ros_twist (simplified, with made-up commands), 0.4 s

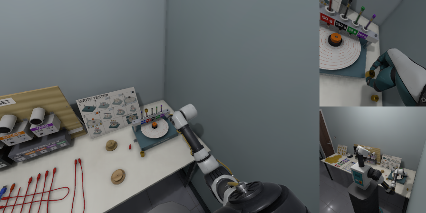R 499 -391 155, 0 0 -100, 94 -34 0, 8, tips 15 30 124, 16 62 125, 6 45 63, -10 42 56, -22 41 51. Base. Camera 71 -44 736, 70 -35 -62, -45 -89 0

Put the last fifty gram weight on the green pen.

twist: {linear: {x: 0.181, y: 0.067, z: 0.141}, angular: {x: 0.00, y: 0.00, z: 0.00}}
gripper: {position: 0.000}
thumb: {thumb_x: 0.000, thumb_y: 0.000, thumb_z: 0.000}
index: {index_x: 0.000, index_y: 0.000, index_z: 0.000}
middle: {middle_x: 0.000, middle_y: 0.000, middle_z: 0.000}
ring: {ring_x: -0.002, ring_y: 0.003, ring_z: -0.003}
little: {little_x: 0.000, little_y: 0.000, little_z: 0.000}
cmd_vel: {linear: {x: 0.000, y: 0.000}, angular: {z: 0.000}}
